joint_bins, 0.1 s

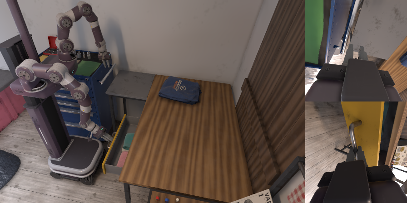R joints -10 94 36 62 9 -61 -88, 467 -147 726, 77 0 -64, 64 0 77, 12. L joints 47 12 44 113 112 -2 -60, 258 417 1011, 8 14 -99, 98 16 10, 20. Torso joints 856. Base. Camera 912 -1004 1865, -13 76 -64, 98 19 3

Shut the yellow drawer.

128 128 128 128 128 128 128 0 128 128 128 128 128 128 128 54 128 128 128 128
